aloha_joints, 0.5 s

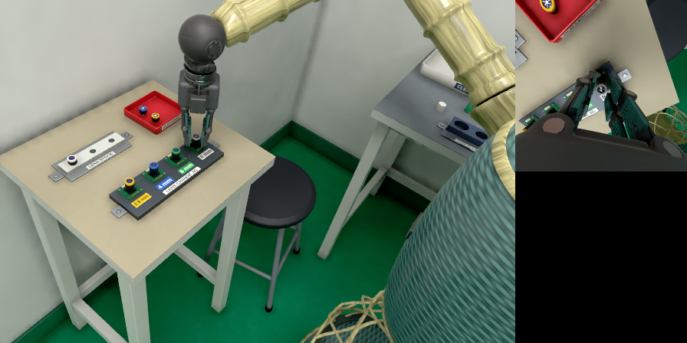R joints 117 19 66 101 114 73 124, 690 75 855, 0 0 -100, -77 -64 0, 24. Torso joints 452. Base. Camera 230 625 1480, 33 -63 -71, -80 -59 15
[2.044, 0.329, 1.159, 1.763, 1.983, 1.266, 2.157, 0.22, 0.452, 0.000, 0.000, 0.000]

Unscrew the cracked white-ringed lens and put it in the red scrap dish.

[2.020, 0.339, 1.191, 1.763, 1.959, 1.293, 1.885, 0.08, 0.452, 0.000, 0.000, 0.000]
